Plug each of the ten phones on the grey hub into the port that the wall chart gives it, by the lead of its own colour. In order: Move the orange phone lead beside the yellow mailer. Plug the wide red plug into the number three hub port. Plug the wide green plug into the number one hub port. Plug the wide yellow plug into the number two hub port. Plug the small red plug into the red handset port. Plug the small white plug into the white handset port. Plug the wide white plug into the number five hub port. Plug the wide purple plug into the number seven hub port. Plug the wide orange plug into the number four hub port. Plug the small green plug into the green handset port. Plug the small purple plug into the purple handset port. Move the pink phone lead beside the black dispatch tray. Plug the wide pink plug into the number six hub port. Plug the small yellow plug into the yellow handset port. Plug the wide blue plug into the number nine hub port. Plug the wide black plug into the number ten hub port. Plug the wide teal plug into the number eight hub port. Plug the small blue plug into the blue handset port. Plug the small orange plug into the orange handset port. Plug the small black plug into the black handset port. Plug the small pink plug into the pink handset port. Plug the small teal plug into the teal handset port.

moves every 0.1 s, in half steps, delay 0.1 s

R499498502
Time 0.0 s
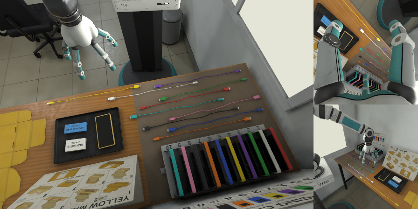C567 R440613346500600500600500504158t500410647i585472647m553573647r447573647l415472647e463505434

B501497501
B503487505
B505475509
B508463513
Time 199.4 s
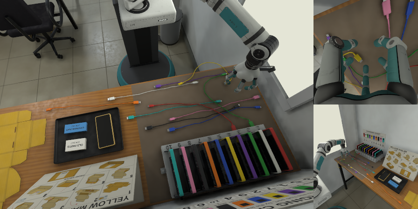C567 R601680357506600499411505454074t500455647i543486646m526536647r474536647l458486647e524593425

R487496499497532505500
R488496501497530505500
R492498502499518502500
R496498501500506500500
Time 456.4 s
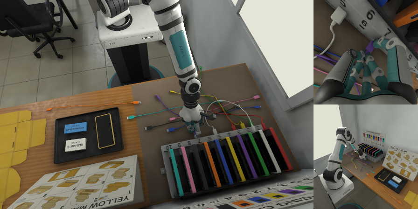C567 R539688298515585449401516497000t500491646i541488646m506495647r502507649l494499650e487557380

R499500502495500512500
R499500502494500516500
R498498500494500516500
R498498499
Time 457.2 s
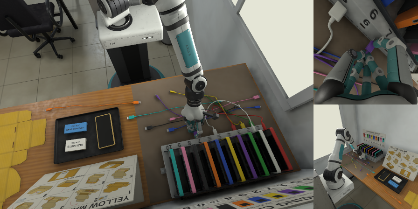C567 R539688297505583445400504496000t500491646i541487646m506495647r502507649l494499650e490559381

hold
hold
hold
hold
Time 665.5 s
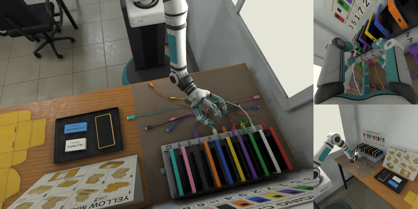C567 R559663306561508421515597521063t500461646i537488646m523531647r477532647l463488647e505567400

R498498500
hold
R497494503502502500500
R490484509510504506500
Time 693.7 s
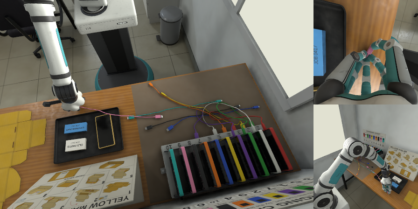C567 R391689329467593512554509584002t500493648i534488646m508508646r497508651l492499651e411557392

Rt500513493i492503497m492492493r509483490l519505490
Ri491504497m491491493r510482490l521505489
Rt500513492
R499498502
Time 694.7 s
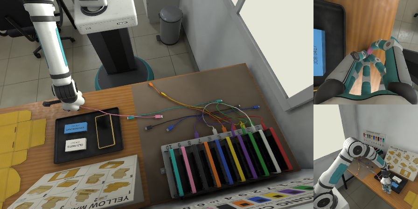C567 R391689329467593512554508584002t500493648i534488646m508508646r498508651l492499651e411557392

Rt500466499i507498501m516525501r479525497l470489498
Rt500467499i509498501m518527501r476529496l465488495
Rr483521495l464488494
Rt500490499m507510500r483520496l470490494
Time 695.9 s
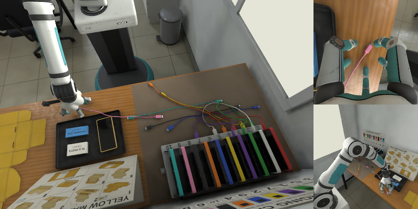C567 R391688329467594511553508584077t500455647i542486647m526536647r471541644l452484643e411556393

R499506504r497500503l497499505
R497502505r497499502l497500504
R493492506r498498502l498500504
R489478507r499498501l499500503
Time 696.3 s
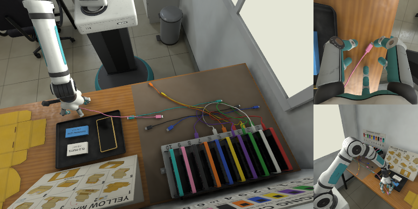C567 R391687328467594511553509584077t500455647i542486647m526536647r470541647l453485647e411556394

R483458508r503496499l501500501
R480440511r504497499l505501499
R486454510l506502498
R495480503l505501498
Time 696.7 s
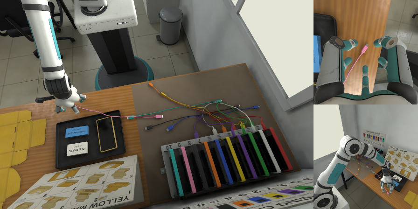C567 R387677330467594511554509584075t500455647i542486647m526536647r472537647l454485649e410551399

hold
hold
R511488501494512501500
R525474502486528501500
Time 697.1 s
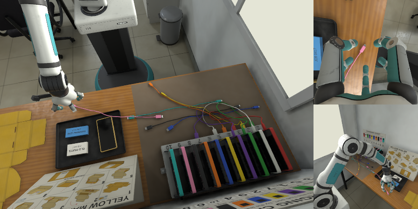C567 R387677330467593512554508584074t500455647i542486647m526536647r473537647l457486647e410551399

R543464500480542501500
R559460498476552502500
R581466492471562501500
R596474489469570499500
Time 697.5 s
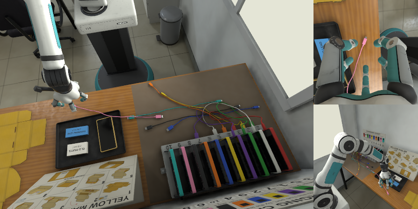C567 R398669329468595507579522558074t500455647i542487647m526536647r473537647l457486647e415546405

R602482487471574499500
R602488487472576497500
R603492485474578494500
R603494485476578494500
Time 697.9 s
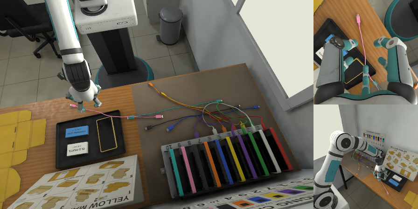C567 R421666326472596503596528501074t500455647i542487647m526536647r473537647l457486647e423547405

R601498485476578494500
R602502487478578493500
R604504487480578493500
R602506487480580493500
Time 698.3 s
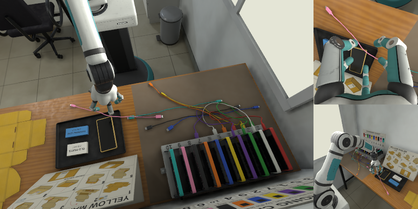C567 R442666323476597501584521449074t500455647i542487647m526536647r473537647l457486647e429549404

R602510487479580491500
R600512488481580490500
R598514490485582489500
R597518491485580491500
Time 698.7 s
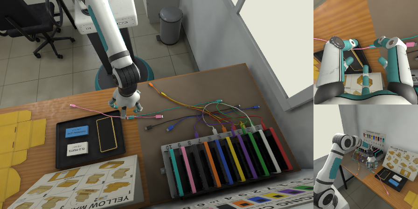C567 R465668319482598499540507409074t500455647i542487647m526536647r473537647l457486647e438556400

R592520490487572491500
R586522491489560490500
R572528492492534494500
R557534496497510497500
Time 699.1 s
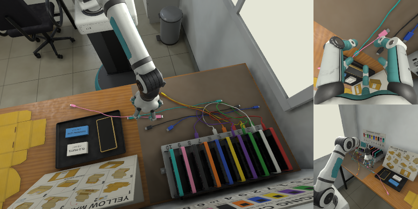C567 R488674317487599499484497401074t500455647i542487647m526536647r473537647l458486647e449567395

R539532499
R522524499500500498500
R508510500
R500502502
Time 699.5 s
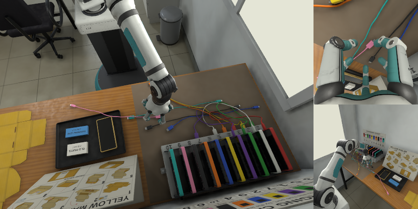C567 R496680316488599499482496402074t500455647i542487647m526536647r473537647l458486647e453572393

hold
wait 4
R496496501
hold
hold
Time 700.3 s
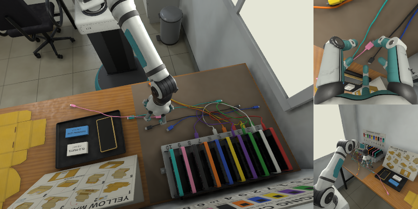C567 R496680316488599498482496402074t500455647i542487647m526536647r473537647l458486647e453572393

hold
R478504503499500504500
R460508504498500509500
R453510503499500511500
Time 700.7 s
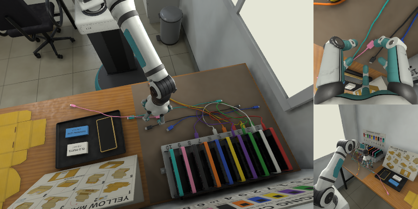C567 R492681316485599498482495402074t500455647i542487647m526536647r473537647l458486647e452571393

R454510505499500511500
R453510503499500511500
R457510502499500511500
R474512502
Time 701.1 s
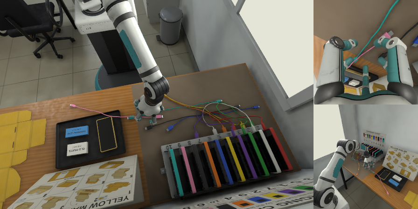C567 R482684317477597497483493402074t500455647i542487647m526536647r473537647l458486647e450570393

R490514502
R497512503
R499510502
hold
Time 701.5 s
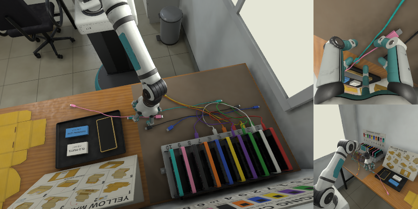C567 R481687317476597497483493402074t500455647i542487647m526536647r473537647l458486647e450571392

hold
R498498500
hold
R497498503
R497498511
R497498519
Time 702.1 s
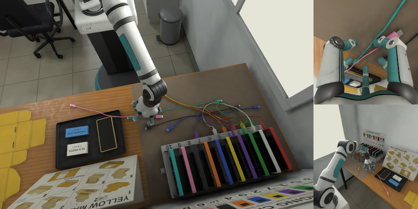C567 R481687318476597497483493402074t500455647i542487647m526536647r473537647l458486647e450571392

R496498524
R493494522
R495484514
R503474503
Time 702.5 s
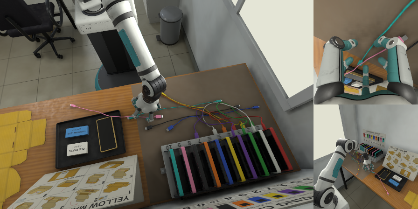C567 R480687321476597497483493402074t500455647i542487647m526536647r473537647l458486647e450568394

R529474491501504494500
R555478482501508487500
R567480477502508485500
R565480480502508485500
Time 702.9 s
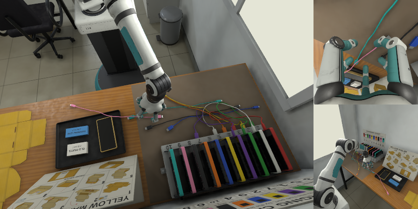C567 R491681318483599499478495403074t500455647i542487647m526536647r473537647l458486647e452570394

R538486488
R512494497499502496500
hold
hold
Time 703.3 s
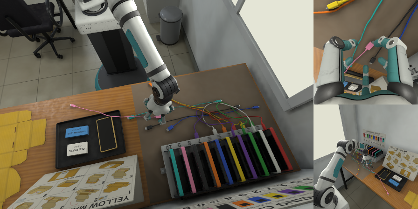C567 R496680316487599499475496403074t500455647i542487647m526536647r473537647l458486647e453572393

hold
R489510497
R480522493500502500500
R480524495500502502500
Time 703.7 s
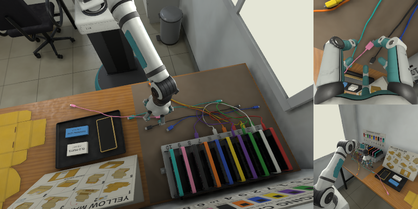C567 R494683315487599499475496403074t500455647i542487647m526536647r473537647l458486647e453573392

R485518498
R492518500
R496520501
R498518500
